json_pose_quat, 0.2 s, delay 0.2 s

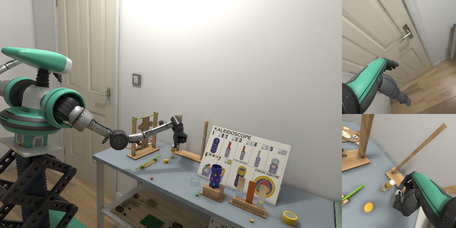R 581 -547 94, 0 -1 -100, 96 27 -1, 6, tips 18 32 106, 18 61 108, 7 45 65, -10 41 57, -22 41 52. L 381 462 380, 0 0 -100, -100 0 0, 96, tips 15 12 123, 21 -106 124, 4 -106 125, -13 -107 122, -28 -104 102. Base. Camera -552 -1209 677, 81 52 -27, 56 -83 8
{"right": {"position": [0.581, -0.547, 0.094], "rotation": [0.001, 0.606, 0.796, -0.005], "gripper": 0.006, "thumb": [0.018, 0.032, 0.106], "index": [0.018, 0.061, 0.108], "middle": [0.007, 0.045, 0.065], "ring": [-0.010, 0.041, 0.057], "little": [-0.022, 0.041, 0.052]}, "left": {"position": [0.381, 0.462, 0.380], "rotation": [0.001, 0.707, -0.707, 0.000], "gripper": 0.096, "thumb": [0.015, 0.012, 0.123], "index": [0.021, -0.106, 0.124], "middle": [0.004, -0.106, 0.125], "ring": [-0.013, -0.107, 0.122], "little": [-0.028, -0.104, 0.102]}, "base": [0.000, 0.000, 0.000]}

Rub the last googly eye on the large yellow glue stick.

{"right": {"position": [0.576, -0.577, 0.027], "rotation": [0.005, 0.609, 0.793, 0.000], "gripper": 0.000, "thumb": [0.018, 0.035, 0.105], "index": [0.018, 0.057, 0.106], "ring": [-0.011, 0.042, 0.057], "little": [-0.021, 0.041, 0.052]}}
